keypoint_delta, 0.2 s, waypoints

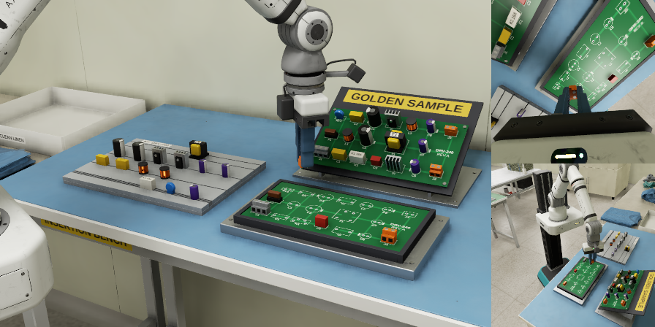R 81 441 1063, -1 100 -1, 24 0 -97, 13. Base. Camera 553, -2 39 92, 100 5 0

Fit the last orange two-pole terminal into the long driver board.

R548499477510500490494501514 B500500500
